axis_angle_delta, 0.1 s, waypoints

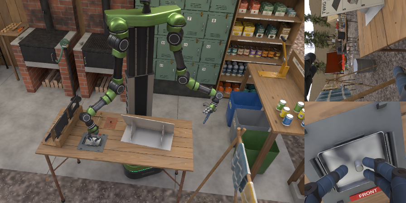R 273 -508 39, -8 -10 -99, -62 -78 12, 24, tips 0 -21 145, 12 20 146, -12 21 147. L 413 419 159, 53 -81 -24, -14 20 -97, 126, tips 0 75 145, 12 -74 147, -12 -74 147. Base. Camera 1674 -557 1565, -72 28 -64, 33 94 4

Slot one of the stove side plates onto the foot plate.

right position: 0.1 -0.4 1.4; rotation: 0.56 -0.36 -0.74 0.6; gripper: 2.4; thumb: 0.0 0.0 0.0; index: 0.0 0.0 0.0; middle: 0.0 0.0 0.0
left position: 0.0 0.0 0.0; rotation: 0.11 0.56 0.82 0.8
base: 0.1 0.0 0.0
